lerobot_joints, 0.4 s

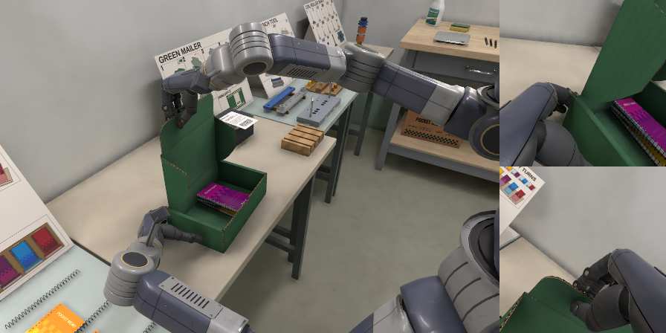R joints 0 102 -77 59 49 -76 55, 665 61 1070, 28 2 -96, 96 8 28, 0, tips 16 37 124, 26 49 124, 4 51 124, -12 51 122, -28 54 109. L joints 29 46 -28 58 80 -72 -4, 623 132 843, -16 -81 -56, -97 22 -5, 96, tips 15 12 123, 21 -106 124, 4 -106 125, -13 -107 122, -27 -103 103. Torso joints 475. Base. Camera 211 515 1402, 42 -69 -59, -86 -52 0
{"right_j1.pos": 0.0, "right_j2.pos": 101.6, "right_j3.pos": -76.8, "right_j4.pos": 59.5, "right_j5.pos": 49.5, "right_j6.pos": -75.6, "right_j7.pos": 55.2, "right_grip.pos": 0, "right_thumb_x.pos": 16.4, "right_thumb_y.pos": 37.4, "right_thumb_z.pos": 123.7, "right_index_x.pos": 25.9, "right_index_y.pos": 49.4, "right_index_z.pos": 124.4, "right_middle_x.pos": 4.5, "right_middle_y.pos": 50.5, "right_middle_z.pos": 124.0, "right_ring_x.pos": -12.4, "right_ring_y.pos": 50.6, "right_ring_z.pos": 122.3, "right_little_x.pos": -27.5, "right_little_y.pos": 53.8, "right_little_z.pos": 109.4, "left_j1.pos": 28.9, "left_j2.pos": 45.7, "left_j3.pos": -28.2, "left_j4.pos": 58.4, "left_j5.pos": 79.9, "left_j6.pos": -71.5, "left_j7.pos": -4.0, "left_grip.pos": 100, "left_thumb_x.pos": 14.6, "left_thumb_y.pos": 11.9, "left_thumb_z.pos": 123.0, "left_index_x.pos": 21.1, "left_index_y.pos": -106.0, "left_index_z.pos": 124.0, "left_middle_x.pos": 4.4, "left_middle_y.pos": -105.8, "left_middle_z.pos": 124.9, "left_ring_x.pos": -12.6, "left_ring_y.pos": -106.6, "left_ring_z.pos": 121.7, "left_little_x.pos": -27.4, "left_little_y.pos": -103.0, "left_little_z.pos": 103.0, "t1.pos": 474.6, "forward.pos": 0.0, "left.pos": 0.0, "turn_left.pos": 0.0}

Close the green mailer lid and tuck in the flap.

{"right_j1.pos": 5.8, "right_j2.pos": 98.8, "right_j3.pos": -80.7, "right_j4.pos": 75.7, "right_j5.pos": 35.4, "right_j6.pos": -73.4, "right_j7.pos": 69.2, "right_grip.pos": 0, "right_thumb_x.pos": 18.2, "right_thumb_y.pos": 65.2, "right_thumb_z.pos": 111.1, "right_index_x.pos": 19.9, "right_index_y.pos": 36.4, "right_index_z.pos": 118.4, "right_middle_x.pos": 5.0, "right_middle_y.pos": 45.7, "right_middle_z.pos": 121.6, "right_ring_x.pos": -11.9, "right_ring_y.pos": 45.4, "right_ring_z.pos": 119.6, "right_little_x.pos": -27.0, "right_little_y.pos": 52.6, "right_little_z.pos": 108.5, "left_j1.pos": 28.9, "left_j2.pos": 45.7, "left_j3.pos": -28.2, "left_j4.pos": 58.3, "left_j5.pos": 80.0, "left_j6.pos": -71.5, "left_j7.pos": -4.1, "left_grip.pos": 100, "left_thumb_x.pos": 14.9, "left_thumb_y.pos": 11.5, "left_thumb_z.pos": 123.4, "left_index_x.pos": 21.1, "left_index_y.pos": -106.0, "left_index_z.pos": 124.5, "left_middle_x.pos": 4.4, "left_middle_y.pos": -106.0, "left_middle_z.pos": 124.9, "left_ring_x.pos": -12.6, "left_ring_y.pos": -106.8, "left_ring_z.pos": 121.7, "left_little_x.pos": -27.7, "left_little_y.pos": -103.9, "left_little_z.pos": 102.2, "t1.pos": 474.6, "forward.pos": 0.0, "left.pos": 0.1, "turn_left.pos": 0.0}
